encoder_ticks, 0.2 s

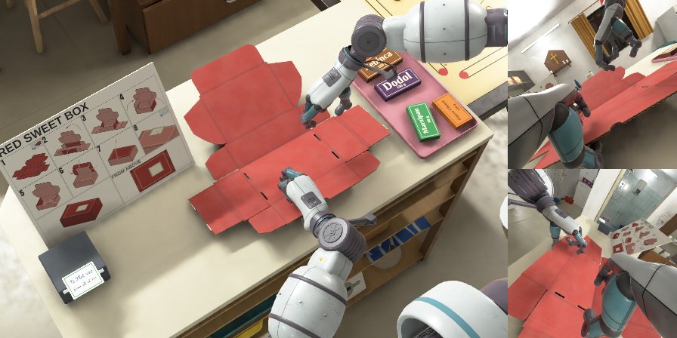R joints 109 39 -102 88 117 -49 -50, 736 -73 106, -3 -1 -100, 8 100 -1, 35, tips 23 20 139, 23 96 141, 9 55 93. L joints 39 39 -50 127 -17 -71 65, 624 99 36, 46 0 -89, -89 0 -46, 35, tips 23 -20 139, 23 -96 141, 8 -55 93. Torso joints 485. Base. Camera -32 662 1627, 42 -29 -86, -55 -84 1
3289,2497,882,3050,3382,1489,1481,35,23,20,139,23,96,141,9,55,93,2493,2495,1480,3499,1850,1237,2782,35,23,-20,139,23,-96,141,8,-55,93,485,0,0,2048

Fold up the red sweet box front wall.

3276,2466,865,3049,3360,1533,1496,35,23,20,139,23,96,141,9,54,93,2492,2495,1480,3496,1851,1237,2783,35,23,-20,139,23,-96,141,8,-54,93,486,0,0,2048
